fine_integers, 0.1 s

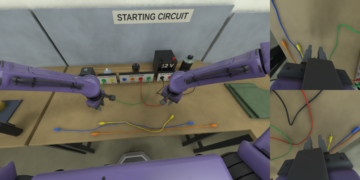R 415 -229 961, 10 -3 -99, -63 -78 -3, 24. L 421 171 960, 7 8 -99, 91 -41 3, 24. Base. Head -5 53. Camera 124 -7 1487, 60 -5 -80, -9 -100 0
41548,-22891,96052,-29590,10424,-1610,2403,42084,17114,96020,-26070,-16980,-1548,2403,0,0,0,-911,9207

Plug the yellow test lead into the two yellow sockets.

36685,-24515,94582,-28880,13012,-1424,2403,37034,16829,94594,-22914,-20578,-1217,2403,-2,0,-3,-912,9196
